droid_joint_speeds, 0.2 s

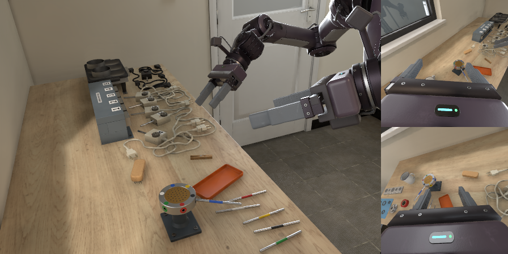R joints -27 49 28 132 -51 -19 -94, 475 -280 236, 76 33 -56, 21 -94 -27, 70. L joints 27 61 -9 136 -56 -17 -101, 499 121 394, 71 -58 -40, -69 -69 -22, 110. Torso joints 839. Camera 730 530 624, -21 -85 -48, -96 28 -7

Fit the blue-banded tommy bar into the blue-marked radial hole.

[1.16, 0.32, -1.49, -0.03, -0.20, -1.03, 1.17, 0.44, 0.00, 0.00, 0.01, 0.00, 0.00, 0.00, 0.00, 0.00, -0.001]
